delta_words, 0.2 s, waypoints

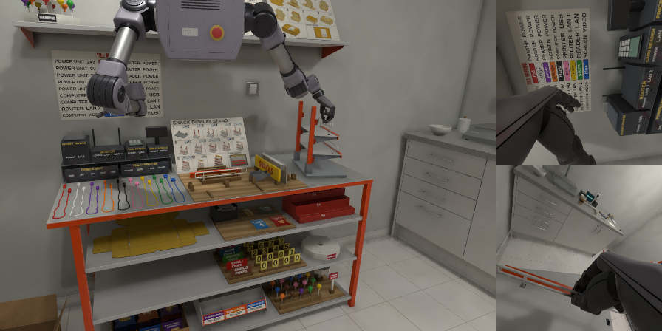R 429 277 1770, -7 100 -2, 98 7 -19, 0, tips 15 41 124, 21 50 125, 5 49 125, -12 42 59, -27 39 54. L -630 201 1414, -86 51 -6, 19 21 -96, 96, tips 15 12 123, 26 -105 124, 5 -106 125, -16 -106 122, -40 -102 103. Base. Camera 555, 1 29 96, 100 -2 0

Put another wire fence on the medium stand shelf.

R left 2 down 6 near 1 tipaway 0t501507498i500495498m500498499r500499501l500500500 L right 0 B500500500
